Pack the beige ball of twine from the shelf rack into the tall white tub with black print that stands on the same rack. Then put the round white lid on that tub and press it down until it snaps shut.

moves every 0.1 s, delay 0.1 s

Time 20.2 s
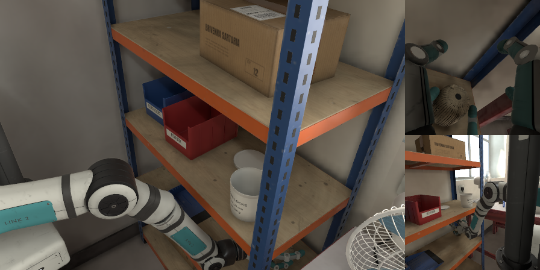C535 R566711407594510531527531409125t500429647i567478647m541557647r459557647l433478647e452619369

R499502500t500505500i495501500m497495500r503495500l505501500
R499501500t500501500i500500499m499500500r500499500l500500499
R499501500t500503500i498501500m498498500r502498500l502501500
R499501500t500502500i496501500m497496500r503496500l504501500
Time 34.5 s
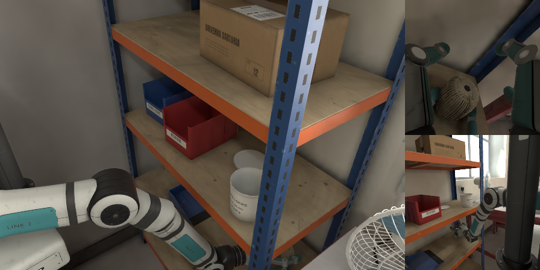C535 R565717407594511532528530409115t500433647i563480646m539554646r461552647l437481647e452626369

R499496499r493485499l505517499
R499493500r493486499l505516499
R500489500
R500488500l507514499
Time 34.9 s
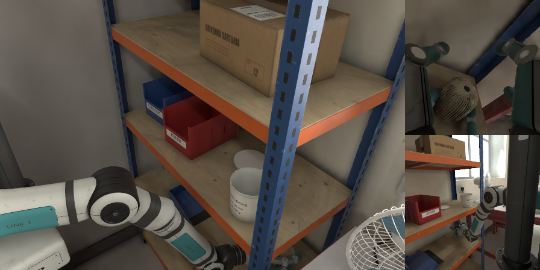C535 R565716407594511532528530409119t500433647i564480646m539554646r457554646l435482647e452625369

R499491500r498485499
Rl508513499
Rr499485500
R500498500t500502500i498501500m499498500r501494501l504504500
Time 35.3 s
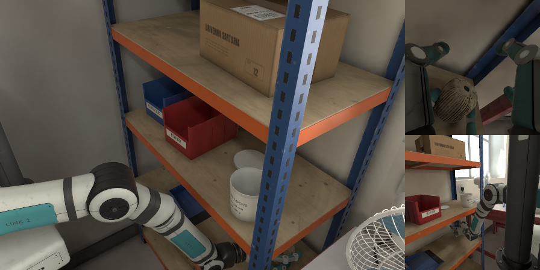C535 R565713407594511532528530409120t500433647i564480646m539554646r456554646l434482647e452622369

Rt500503500i496501500m497496500r505496500l506500500
Rt500507500i490503500m494492500r509492500l511501500
Rt500510500i485504500m491488500r512487500l516503500
Rt500506500i491503500m495493500r507491500l511503500
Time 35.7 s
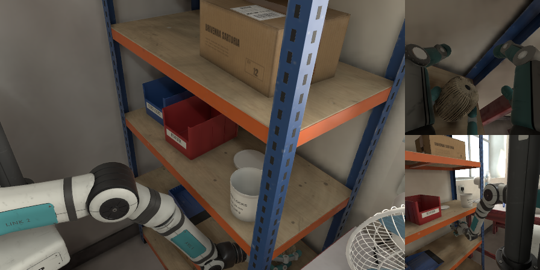C535 R565713407594511532528530409109t500438647i557482646m535548646r462553646l439480646e452622369

Rt500505500i492503500m495493500r506489500l511505500
Rt500499500i501500500m500500501r501494500l504504500
Ri506498500m504505500r498496500l500504500
hold
